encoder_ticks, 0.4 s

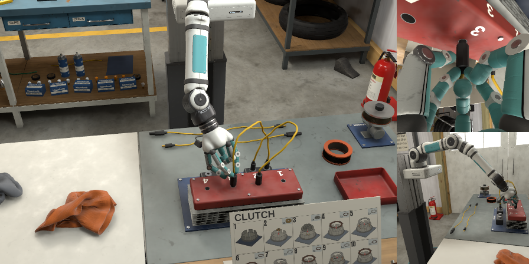R joints 9 73 64 67 31 -139, 836 -4 176, 51 40 -76, 13 84 52, 25, tips 0 -31 147, 26 -8 108, 6 7 147, 12 -17 93, -9 -4 148. Torso joints 924. Base. Camera 1893 -260 1164, -79 11 -61, 14 99 0
2153,2877,2774,2807,2401,468,25,0,-31,147,26,-8,108,6,7,147,12,-17,93,-9,-4,148,924,0,0,2048

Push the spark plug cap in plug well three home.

2153,2883,2773,2811,2399,463,27,0,-32,147,26,-8,108,-9,-9,132,12,-17,93,3,2,140,924,0,0,2048
